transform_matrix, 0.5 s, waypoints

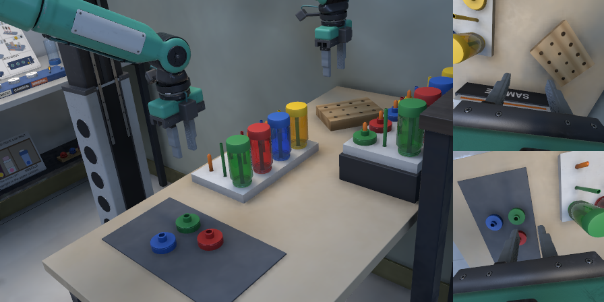R 477 -220 176, 1 0 -100, 8 100 0, 32. L 560 298 196, 0 1 -100, 8 100 1, 60. Base. Camera 1153 -837 626, -60 66 -46, 78 62 -11
right matrix: -0.997 0.082 0.007 0.477 0.082 0.997 -0.002 -0.220 -0.007 -0.001 -1.000 0.176; gripper: 0.032
left matrix: -0.997 0.080 -0.001 0.560 0.080 0.997 0.006 0.298 0.001 0.006 -1.000 0.196; gripper: 0.060
base: 0.000 0.000 0.000

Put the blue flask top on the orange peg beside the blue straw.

right matrix: -0.997 0.082 0.003 0.493 0.082 0.997 0.002 -0.336 -0.003 0.003 -1.000 0.156
left matrix: -0.996 0.084 0.005 0.560 0.084 0.996 -0.005 0.298 -0.005 -0.004 -1.000 0.196
base: 0.000 -0.001 0.000
